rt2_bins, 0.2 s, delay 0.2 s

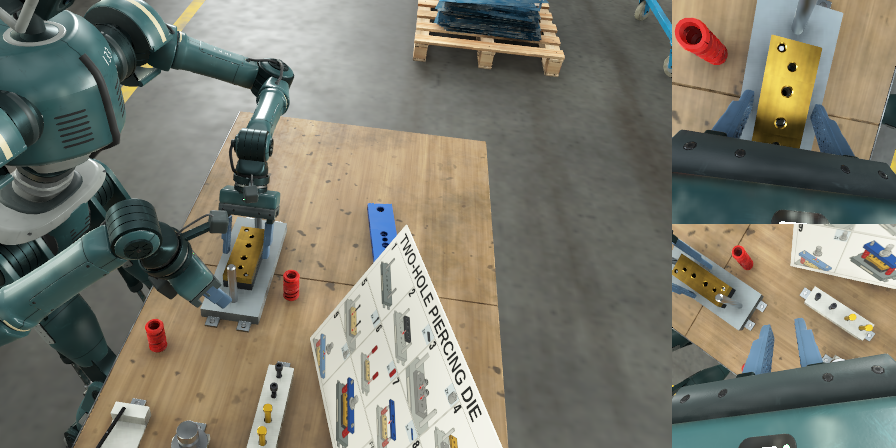R 501 -229 206, 25 43 -87, 86 -51 0, 26. L 419 11 57, 11 -43 -90, -97 -24 -1, 69. Base. Camera 876 -784 925, -25 71 -66, 93 37 6

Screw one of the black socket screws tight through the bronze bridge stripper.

0 143 130 118 109 136 166 194 128 130 146 126 128 130 88 128 128 128
